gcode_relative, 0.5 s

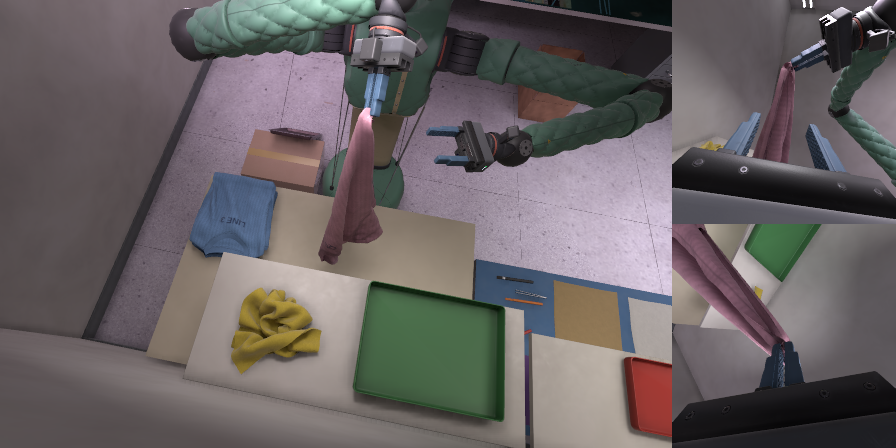R 695 -40 889, 82 0 -57, 37 77 52, 5. L 658 116 766, 31 -92 23, -95 -32 0, 64. Camera 1159 -45 1434, -38 -4 -93, -18 98 4

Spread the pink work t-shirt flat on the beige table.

T1 G91 G1 X0.0 Y-0.1 Z0.0 A0.0 B0.0 C0.0 S6.1
T2 G91 G1 X23.7 Y-33.4 Z49.0 A8.7 B3.1 C-7.3 S64.2
